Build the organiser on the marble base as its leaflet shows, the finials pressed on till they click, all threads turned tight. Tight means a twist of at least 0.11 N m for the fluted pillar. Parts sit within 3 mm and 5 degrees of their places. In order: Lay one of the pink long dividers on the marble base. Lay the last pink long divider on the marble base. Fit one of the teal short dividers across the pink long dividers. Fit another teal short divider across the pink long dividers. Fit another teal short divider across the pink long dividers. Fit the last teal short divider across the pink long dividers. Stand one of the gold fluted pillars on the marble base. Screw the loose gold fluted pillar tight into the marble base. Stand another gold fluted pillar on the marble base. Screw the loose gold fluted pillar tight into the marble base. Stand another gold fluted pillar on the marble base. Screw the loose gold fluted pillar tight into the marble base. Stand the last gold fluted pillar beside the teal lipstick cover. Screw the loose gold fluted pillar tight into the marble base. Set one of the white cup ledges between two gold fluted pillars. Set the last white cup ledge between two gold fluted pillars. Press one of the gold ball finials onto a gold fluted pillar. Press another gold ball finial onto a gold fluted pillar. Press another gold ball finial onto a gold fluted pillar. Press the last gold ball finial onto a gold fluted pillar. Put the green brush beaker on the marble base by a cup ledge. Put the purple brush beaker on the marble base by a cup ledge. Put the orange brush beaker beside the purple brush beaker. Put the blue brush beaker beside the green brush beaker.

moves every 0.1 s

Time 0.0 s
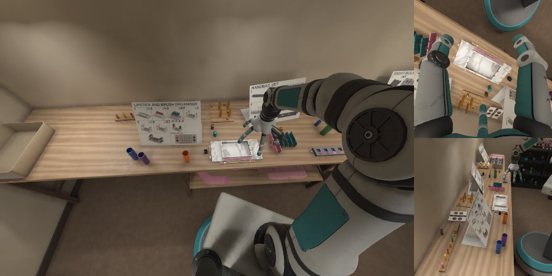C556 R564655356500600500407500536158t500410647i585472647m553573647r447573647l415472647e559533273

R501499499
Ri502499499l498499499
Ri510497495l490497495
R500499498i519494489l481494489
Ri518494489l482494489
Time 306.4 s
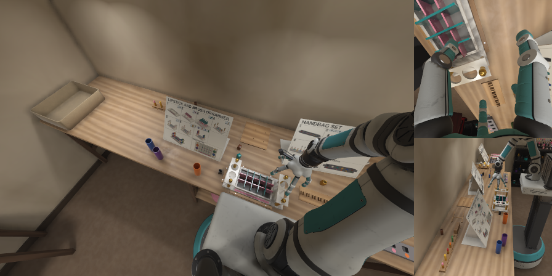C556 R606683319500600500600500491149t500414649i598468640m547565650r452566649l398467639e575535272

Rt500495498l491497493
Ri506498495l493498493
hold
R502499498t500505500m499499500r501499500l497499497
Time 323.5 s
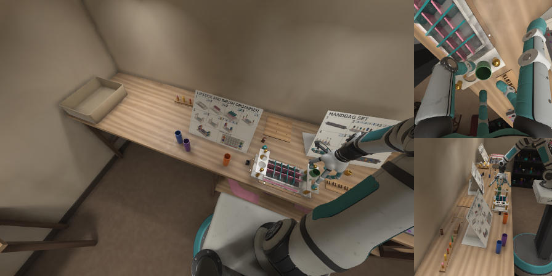C556 R645681325501600501593500464058t500463647i606466635m522530647r479530647l388463630e593543278

R498499499t500499500m501501500r499500500
R488498502l499500499
R475497506
R458495511l498499498
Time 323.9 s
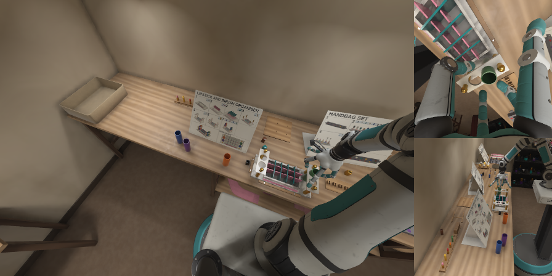C556 R637680327501600501593499464059t500462647i606466636m522531647r478530647l390464632e590542278

R443493515l496499496
R436492517
R434493518
R434493518
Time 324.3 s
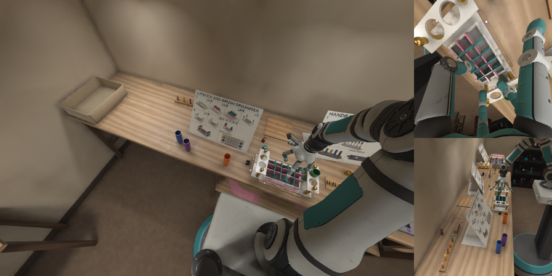C556 R610677334501600500593499464059t500462647i605466636m522531647r478530647l389464631e577537277

R434493518
R434493518
R434492518
R433492517
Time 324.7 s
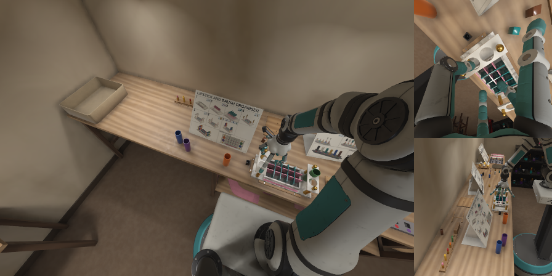C556 R581674342502600500593499464059t500462647i605466636m522531647r478530647l389464631e566535277

R433492518
R434492519
R434493518
R434493518
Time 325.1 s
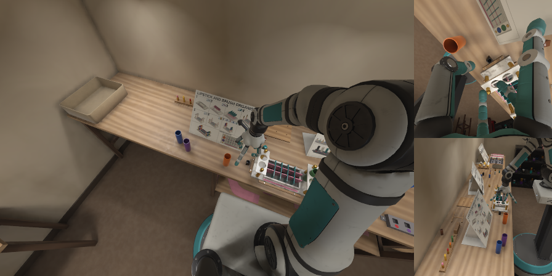C556 R552672350502600500593499464059t500462647i605466636m522531647r478530647l389464631e556535279

R434492518
R434492519
R434492518
R434493518
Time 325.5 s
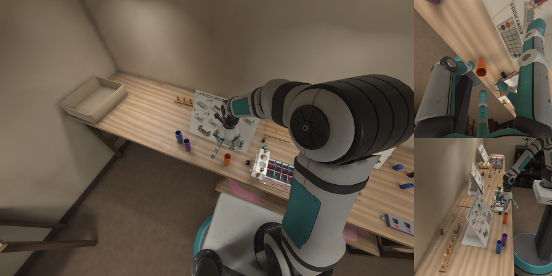C556 R524669358502600501593499464059t500462647i605466636m522531647r478530647l389464631e546538284

R434493519
R434492519
R434492518
R434493518500500501500
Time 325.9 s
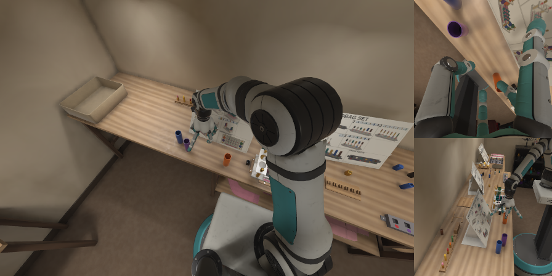C556 R495666366501600500593499464059t500462647i605466636m522531647r478530647l389464631e535544290

R436495517
R445502515
R457509512
R475514507
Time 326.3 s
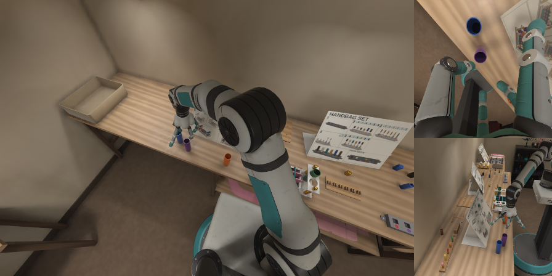C556 R473668373501600500593499464059t500462647i605466636m522531647r478530647l389464631e523555297

R490514502
R499508499
R501502498
R501500499
